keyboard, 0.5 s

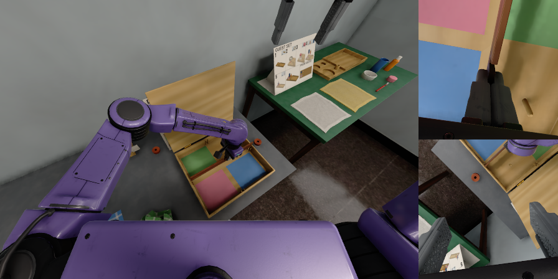R 209 145 379, 0 100 0, -100 0 0, 94. L 93 620 297, -3 100 -2, -52 0 85, 5. Base. Head 0 57. Camera 710, 0 84 54, 100 0 0

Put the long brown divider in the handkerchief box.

L> d1 f7 i1 l2 x5
